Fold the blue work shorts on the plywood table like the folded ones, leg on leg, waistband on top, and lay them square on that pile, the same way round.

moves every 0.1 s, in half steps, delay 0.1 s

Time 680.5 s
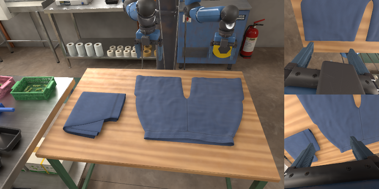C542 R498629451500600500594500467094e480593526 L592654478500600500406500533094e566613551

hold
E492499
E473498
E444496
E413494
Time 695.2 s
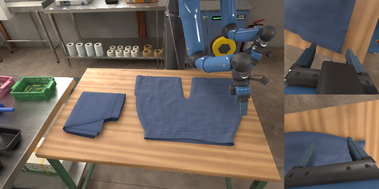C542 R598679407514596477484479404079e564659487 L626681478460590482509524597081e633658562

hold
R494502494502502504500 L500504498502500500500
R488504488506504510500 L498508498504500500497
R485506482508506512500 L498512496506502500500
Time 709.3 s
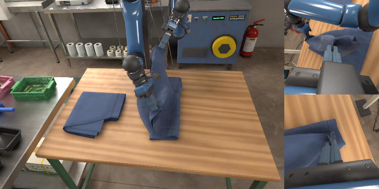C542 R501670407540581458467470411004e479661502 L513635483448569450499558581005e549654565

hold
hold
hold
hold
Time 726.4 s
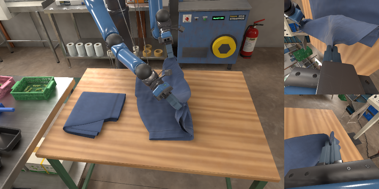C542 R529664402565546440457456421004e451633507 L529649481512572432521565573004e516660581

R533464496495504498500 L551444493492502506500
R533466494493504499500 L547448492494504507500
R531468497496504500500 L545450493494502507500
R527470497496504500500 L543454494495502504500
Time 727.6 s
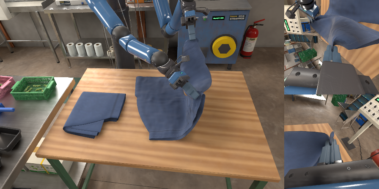C542 R545649400561540432452451427004e462622505 L553625478503566425517574565004e533650566

R489520500 L486528502502498495500
R489522500502498499500 L486532502502498495500
R490526502 L485534505502498495500
R489526500500498500500 L483536505502498495500
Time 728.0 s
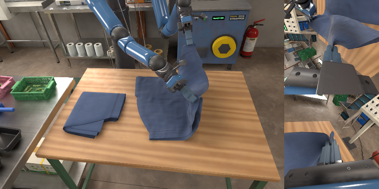C542 R543654401563541434453452426004e460623505 L550632478507567426519571567004e530653570

R487526501501498502500 L483536505504496494500
R486528502503498501500 L480540504504496494500
R484530503 L477540503503496492500
R484528503502498499500 L476542504505496491500
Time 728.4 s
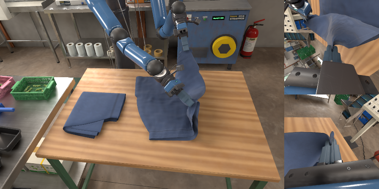C542 R540660401564542435454453424004e459624505 L546641479512569429521569570004e525657575

R484528503502496499500 L474544505505496491500
R481530502503496501500 L472544506507496490500
R479530503503496501500 L470544507507496490500
R477530503504496500500 L467544506509496491500
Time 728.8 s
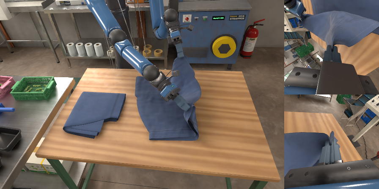C542 R536667401565543438457454422004e456626504 L540651480519571432523564574004e520660580

R477530503504496500500 L466546506509496491500
R477528502504496500500 L462546508509496490500
R475528502504496500500 L460544509509494490500
R476526504506494499500 L459542507510494489500
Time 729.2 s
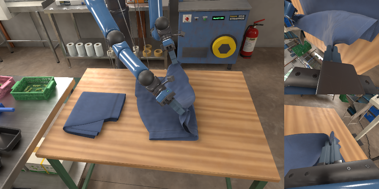C542 R531674402567546442459457420004e454627504 L532661481527574438525557578004e515661584

R476524504506494499500 L461544506510496489500
R475524502506496499500 L461542506509496490500
R476524504506496499500 L459538507509496490500
R475520502504494500500 L459536507509496491500
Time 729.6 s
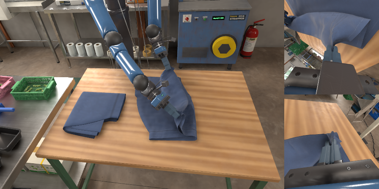C542 R526680402569548446462461416004e450628502 L523671483535575444526549583004e511662586

R474520505504494500500 L461534506508496492500
R476518504504496498500 L463532505508496492500
R477518503504496498500 L463530505508496492500
R477516503504494500500 L464526507506496493500
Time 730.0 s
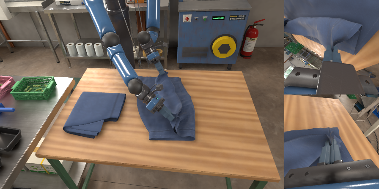C542 R520684403572549450465464414004e447628501 L515678484542576450526543587004e508662586

R477514503504494500500 L466524506506498493500
R477512503504496500500 L467524506506498493500
R479510503504496500500 L467522506507498495500
R482510504504496500500 L469518505507498495500
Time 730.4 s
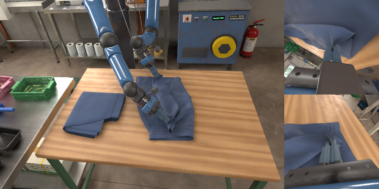C542 R515687404573551454468467411004e445627499 L507684485547575454526538589004e505661585

R481508502 L473516503505496496500
R481508502503498501500 L474516505505498496500
R482508504503496501500 L476514504505498496500
R484506503503496501500 L476512504505498496500
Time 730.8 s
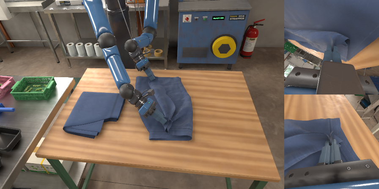C542 R511689404574552457470469410004e442627498 L501688486550575458526534591004e502660583

R484506503 L478510505505498496500
R486506502503498501500 L480510504503498497500
R486506504 L482510504503498497500
R487502501502498499500 L482508504503500497500
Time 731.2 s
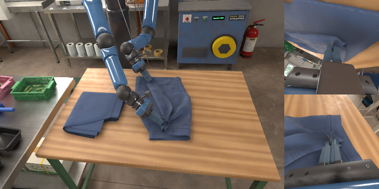C542 R508691404575553459471470409004e441627498 L497690487554575460525531592004e499659582

R488506503502498499500 L484506503503500497500
L492504501
hold
hold
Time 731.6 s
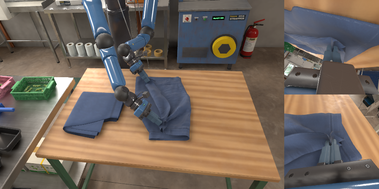C542 R506692405575553460472471409004e439627497 L494691487555574461526529592004e497658581

hold
hold
R498498501500500500511 L498500501500498500511
hold
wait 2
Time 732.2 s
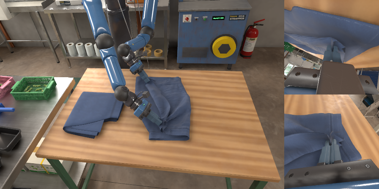C542 R506692405575553460472471409004e439628498 L494691487555574462525529592004e497658580

hold
hold
R500500500500498500513 L500498500500500500513
hold
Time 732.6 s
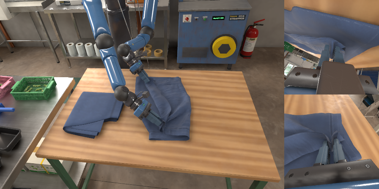C542 R506692405575553460472471409015e439628498 L494691487555574462525529592015e497658580

hold
hold
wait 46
R500498500500500500507 L501500502500500500507
hold
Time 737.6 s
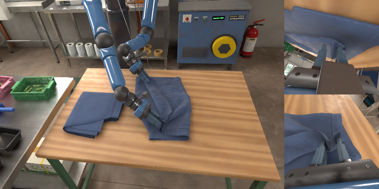C542 R506692405575553461473471408028e439626496 L494691487555574462525529592028e497658580

L500500500
hold
hold
hold
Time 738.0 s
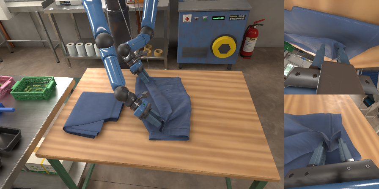C542 R506692405575553461473471408035e439626496 L494691487555574462525529592035e497658580

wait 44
R498498501 L496498502
R494494501 L492494501501502502500
R489492500 L486492502500502504500
R487490499 L483490501501502506500
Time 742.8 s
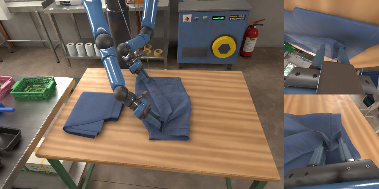C542 R505691405575553461473471408035e439628498 L493691487554575462525529592035e497658580

R487490499 L483490501501502506500
R489488500499500498500 L483488501500502504500
R487488501 L486488502500502504500
R487486501499502498500 L486488502501502506500
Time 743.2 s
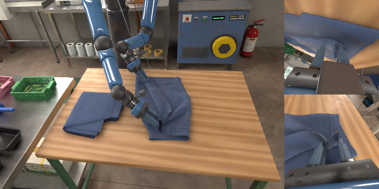C542 R502689405576552461473471408035e437632500 L489688487551577461525530592035e496658580

R487486501498502496500 L488488503501502506500
R490486502 L492486501501502506500
R492486506 L498488501501502508500
R494486507 L503486501501502508500
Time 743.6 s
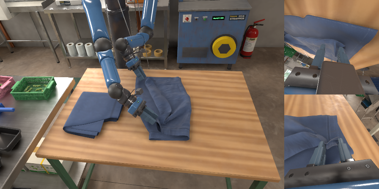C542 R500686405576551460471471409035e434636503 L487686488546580461525531592035e496658580

R498486510501498502500 L510486502500502509500
R501484513 L518486501500500509500
R504484518502500505500 L529486500500498511500
R508486523503500507500 L540486502501498513500
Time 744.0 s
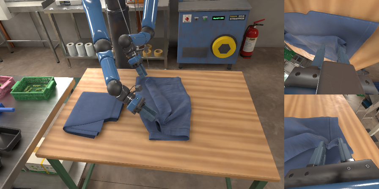C542 R499683407576552461472471408035e433639506 L490683488540583461524532592035e498658580

R513484525504500509504 L551486502501498513504
R517486528506500513500 L562486501499498513500
R523486532506498515509 L571486502500496515509
R528488538507498516500 L577486501501496517500
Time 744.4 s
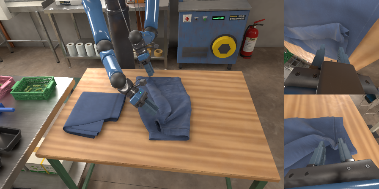C542 R502680413571560463475472407035e435643511 L502680488532587461519534592037e503660581

R529488542508498518513 L583486500501496517505
R531488545509498520500 L590486500501494517500
R533490549510498522505 L592488501501494517505
R534492553510498522500 L590488502501494517500
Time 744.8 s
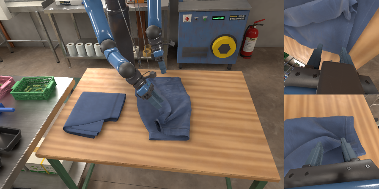C542 R509677423562572468480475405053e439644514 L521677488521591463510535593054e511660581

R536492556510498522505 L589490502498494516504
R535494559512498521500 L587492503500496515500
R534496562512498523504 L583494505500496515505
R535498563510498522500 L577494505499494513500
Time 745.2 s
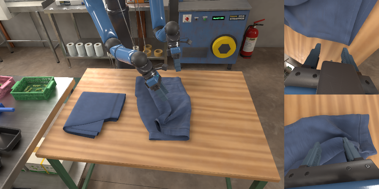C542 R516676435549583475485479403063e446644517 L540675489510593464502536593063e519659579

R535498563510498522505 L570496506501496513504
R533500564510498522500 L567498508501496513500
R531502565509498520504 L562498507500496511505
R531504565508498518500 L558500507500498511500
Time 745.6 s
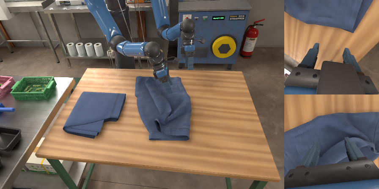C542 R524676449534592481489484402072e454642520 L556675490502593464495536593072e528657577

R529502566510498517505 L553500507500498511505
R528502564510498517500 L549500507500496509500
R527504560507498516505 L545502508500496509504
R526504559507498516500 L543502507500498509500
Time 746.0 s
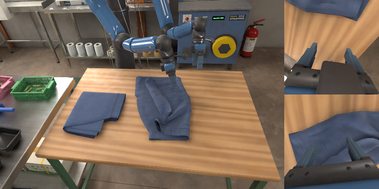C542 R530677464522597488492489401081e461641524 L567675492496593464491535593081e534655575

R524502555507500516504 L540500506501498508505
R523502551506500515500 L537500505501498508500
R520504550507498512505 L534500507499498507504
R518502545505498511500 L529502507499498507500
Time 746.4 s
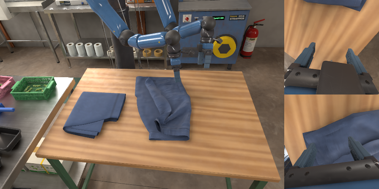C542 R535678476510599493494494400090e467638527 L576675493490593465487534593090e540653574

R515500533504500509500 L521500504500498504500
L510500502
R499500503
R497500499
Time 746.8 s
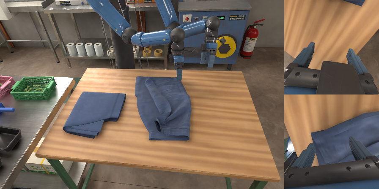C542 R538678481505600495495496400090e471636529 L580676494487592464485534593090e543652574

hold
hold
hold
B504504494
B510511484
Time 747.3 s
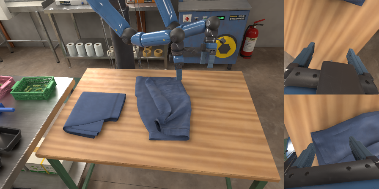C542 R538678481505600495495496400090e471636529 L580676494488592464485534593090e543652574

B517519472
B523525464
B528530458
B530532454
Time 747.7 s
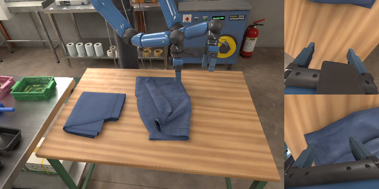C542 R537678472505600495487496401090e474636525 L580675482485592465492534594090e550652565

B530531453
B528529455
B524525461
B519520469
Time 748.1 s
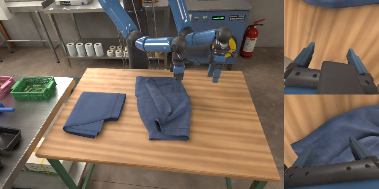C542 R535678455504600494473496404090e480636517 L579676459480592468505534594090e560652545

B513514480
B505506491
hold
hold
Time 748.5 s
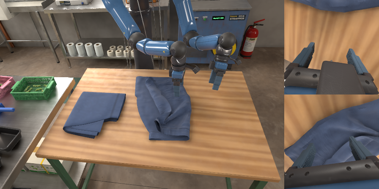C542 R533678447504600495467496406090e482636513 L577676447478593469512534593090e564652535

hold
hold
hold
hold
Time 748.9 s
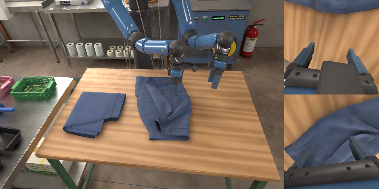C542 R532678449504600494467496406090e482636513 L576675449478593469512534593090e564652536

L500498500
hold
hold
R499510498501498502500
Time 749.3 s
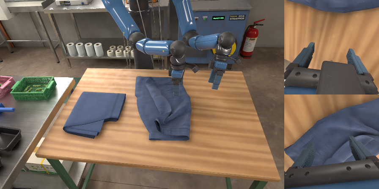C542 R533678448504600494467496406090e482636513 L577675448478592469512534593090e564652536

R499524498501494502500
R499530498503492503500
R497534497504490502500
R497534497504490502500
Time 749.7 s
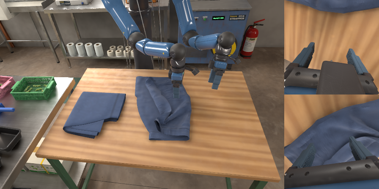C542 R532682448503600496471497405090e482636513 L577675448478593469512534593090e564652536

R494534500503490503500
R494530500503492503500
R492526499501492502500
R492522499501492502500
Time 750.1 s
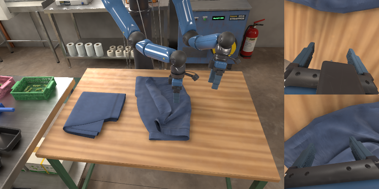C542 R532690447501600499477499403090e482635511 L577675448478593469512534593090e564652536

R493520501501494502500
R493516501503496500500
R491512502503496500500
R486508502
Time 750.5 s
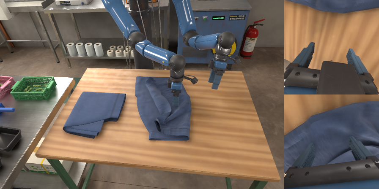C542 R530694447500600500482500402090e482635511 L577675448478593469512534593090e564652536

R478508505498498501500
R471504506
R468500506
R468498506 L490500501503500500500
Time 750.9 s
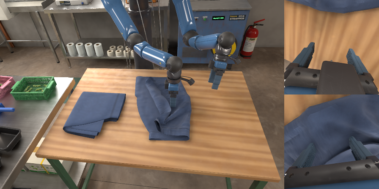C542 R525696448499600500484500401090e479638513 L577675448478593469512534593090e564652536

R467500507501500502500 L479502500506500500500
R465500506 L470502499507500499500
R464500507501498502500 L467504499509502498500
R464498507 L465504498510502499500
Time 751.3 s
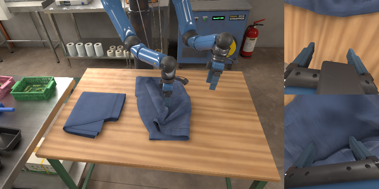C542 R518696449499600500484500401090e474643515 L573676448478594472512531594090e563651535

R462500508500500503500 L465504498510500499500
R462500508 L463504500512500498500
R461500509 L462506501513500500500
R460500508501498502500 L460506499511500501500
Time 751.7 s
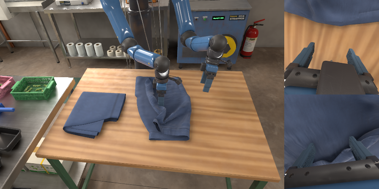C542 R510696451498600500485500401090e470647518 L565677448479596480513523597090e559650532

R461498507 L460508499510502499500
R461498507 L462510501510502499500
R461500507 L462510501510500499500
R461500509 L464510501510500499500
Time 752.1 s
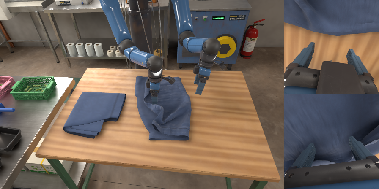C542 R501696452497600500486500401090e465651521 L556679448479597489514515598090e556648529

R462498508500500503500 L466512503510500499500
R462500508 L467514501508500501500
R464500507501498502500 L469514500507500499500
R465500506 L473514502507500499500
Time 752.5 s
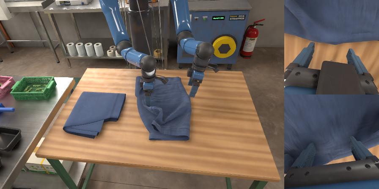C542 R493696454496600500485500401090e461654524 L549682448479598496513507599090e553647527

R468498506 L474514503506500500500
R470500507 L476512502506500500500
R470500507500500503500 L477512504506500500500
R471498506 L480510504504500499500
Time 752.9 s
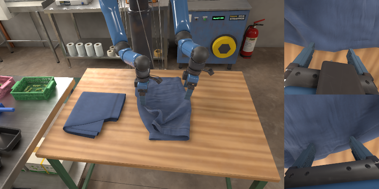C542 R485696455496600501486500401090e457656526 L543685448480598501513502599090e550646526

R475498505 L484508503503500500500
R484500503 L490504501503500500500
hold
hold
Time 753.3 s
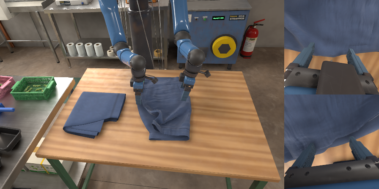C542 R480696456495600501486500401090e455657528 L539687449480598504513499599090e549646525

hold
R500498500500498500500
hold
R500500500
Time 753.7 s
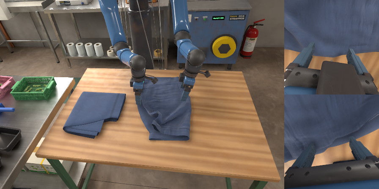C542 R480696456495600501487500401090e455657528 L539687449480598504513499599090e549646525

hold
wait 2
R502496499 L500504500
R505492496501500502500 L498508501499500498500
R506490492 L498510501
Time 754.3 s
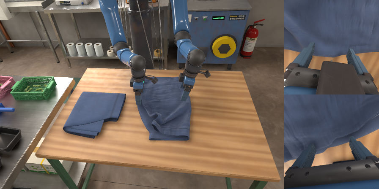C542 R480695456495600501487500401090e455657528 L539687449480598504513499599090e549646525

R508490491500500503500 L497510500500500497500
R509492489 L498512501499500496500
R511494488 L498514501
R511498488 L498514501499500496500
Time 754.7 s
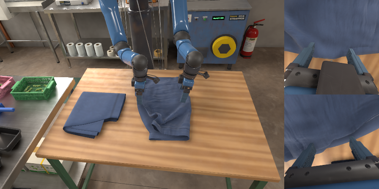C542 R482693454493600501487500401090e457655525 L539690449482598503513499599090e548647526

R514504488 L497514500
R514506486 L496512501499500496500
R512508487 L497512503
R512508490 L498510501499500498500
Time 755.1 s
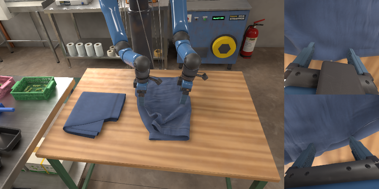C542 R485694451493600501487500401090e459653522 L538693449485599503513499599090e547647527

R509506492 L498508501499500498500
R505504493
L500500500
hold
